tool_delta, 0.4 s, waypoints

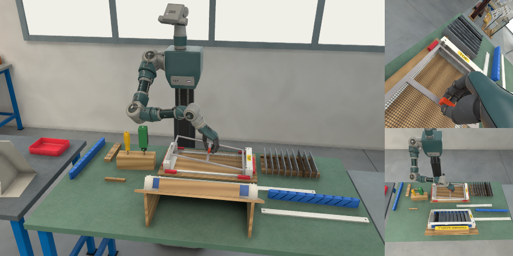R 86 828 1482, -11 99 -1, 99 11 -8, 7, tips 16 42 124, 22 64 127, 4 63 126, -12 72 122, -28 74 109. Base. Camera 926, 0 43 90, 100 0 0

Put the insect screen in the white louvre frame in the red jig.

R502506534492495501493t500516493i499491498m500492497r500499500l500499500 B500500500
